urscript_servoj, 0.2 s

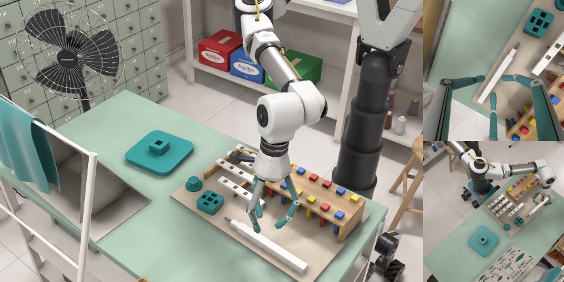R joints 79 0 -96 66 77 -76 -119, 659 126 98, 11 4 -99, -99 -12 -11, 46, tips 0 -29 199, 25 15 200, -25 14 200. Torso joints 517. Base. Camera 1234 598 907, -52 -60 -61, -74 67 -2
servoj([1.3725, -0.0033, -1.6680, 1.1446, 1.3377, -1.3254, -2.0742])
rq_move(189)
set_thumb([0.000, -0.029, 0.199])
set_index([0.025, 0.015, 0.200])
set_middle([-0.025, 0.014, 0.200])
set_torso([0.517])
set_base([0.000, 0.000, 0.0000])

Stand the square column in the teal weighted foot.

servoj([1.3336, -0.0640, -1.6714, 1.0240, 1.3725, -1.3447, -2.1145])
set_thumb([0.000, -0.030, 0.199])
set_base([0.000, 0.000, 0.0002])
